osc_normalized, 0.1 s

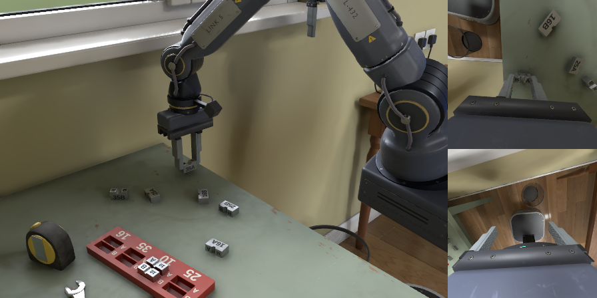R 444 41 255, 0 0 -100, 0 -100 0, 110. L 379 502 33, 0 0 -100, -11 99 0, 34. Camera -365 880 474, 76 -48 -45, -54 -84 -1

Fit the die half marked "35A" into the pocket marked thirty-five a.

[0.000, 0.000, 0.000, 0.000, 0.000, 0.000, -1.00, -0.036, 0.038, 0.070, 0.000, 0.000, -0.081, 0.56]
